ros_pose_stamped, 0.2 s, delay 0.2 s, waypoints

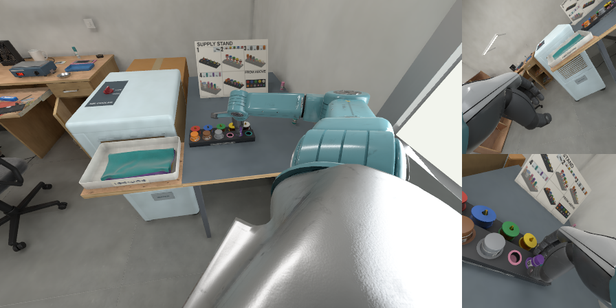R 392 -605 51, -1 -5 -100, 37 -93 5, 27, tips 15 26 124, 21 68 125, 4 68 125. L 418 218 147, 20 -14 -97, -80 55 -25, 32, tips 15 -23 124, 21 -70 125, 4 -70 125. Base. Head -59 46. Camera 110 -69 523, 36 -60 -72, -86 -51 0
right_pose: {position: {x: 0.3921, y: -0.6046, z: 0.0514}, orientation: {x: 0.982, y: 0.188, z: -0.011, w: 0.026}}
right_gripper: {position: 0.0270}
right_thumb: {thumb_x: 0.0148, thumb_y: 0.0258, thumb_z: 0.1241}
right_index: {index_x: 0.0214, index_y: 0.0677, index_z: 0.1251}
right_middle: {middle_x: 0.0044, middle_y: 0.0679, middle_z: 0.1248}
left_pose: {position: {x: 0.4177, y: 0.2181, z: 0.1474}, orientation: {x: -0.462, y: 0.878, z: -0.110, w: 0.058}}
left_gripper: {position: 0.0316}
left_thumb: {thumb_x: 0.0155, thumb_y: -0.0233, thumb_z: 0.1238}
left_index: {index_x: 0.0212, index_y: -0.0699, index_z: 0.1251}
left_middle: {middle_x: 0.0041, middle_y: -0.0699, middle_z: 0.1251}
base: {forward: 0.0000, left: 0.0000, turn_left: 0.000}
head: {pan: -1.030, tilt: 0.801}

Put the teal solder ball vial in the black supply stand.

right_pose: {position: {x: 0.3922, y: -0.6046, z: 0.0644}, orientation: {x: 0.982, y: 0.189, z: -0.011, w: 0.027}}
right_gripper: {position: 0.0273}
right_thumb: {thumb_x: 0.0140, thumb_y: 0.0253, thumb_z: 0.1241}
right_index: {index_x: 0.0214, index_y: 0.0677, index_z: 0.1250}
right_middle: {middle_x: 0.0044, middle_y: 0.0671, middle_z: 0.1248}
left_pose: {position: {x: 0.4174, y: 0.2181, z: 0.1475}, orientation: {x: -0.462, y: 0.878, z: -0.110, w: 0.058}}
left_gripper: {position: 0.0315}
left_thumb: {thumb_x: 0.0152, thumb_y: -0.0225, thumb_z: 0.1242}
left_index: {index_x: 0.0207, index_y: -0.0706, index_z: 0.1250}
left_middle: {middle_x: 0.0041, middle_y: -0.0701, middle_z: 0.1248}
base: {forward: 0.0001, left: -0.0005, turn_left: 0.000}
head: {pan: -1.028, tilt: 0.801}
